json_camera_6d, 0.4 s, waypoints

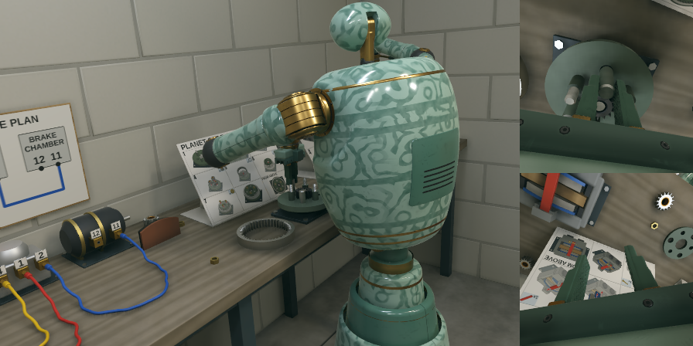R 482 -350 1852, 10 96 27, -3 28 -96, 46. L 110 26 1497, 9 95 29, 65 -27 70, 19. Base. Camera 557, -9 -96 -28
{"right": {"position": [0.482, -0.350, 1.852], "rotation": [0.995, -0.086, -0.052, -0.026, 0.277, -0.961], "gripper": 0.046}, "left": {"position": [0.110, 0.026, 1.497], "rotation": [-0.751, -0.130, 0.647, 0.654, -0.275, 0.704], "gripper": 0.019}, "base": [0.000, 0.000, 0.000]}

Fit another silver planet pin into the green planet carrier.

{"right": {"position": [0.481, -0.350, 1.852], "rotation": [0.995, -0.086, -0.052, -0.026, 0.277, -0.961], "gripper": 0.046}, "left": {"position": [0.112, 0.040, 1.500], "rotation": [-0.751, -0.131, 0.647, 0.655, -0.276, 0.704], "gripper": 0.000}, "base": [0.000, 0.000, 0.000]}
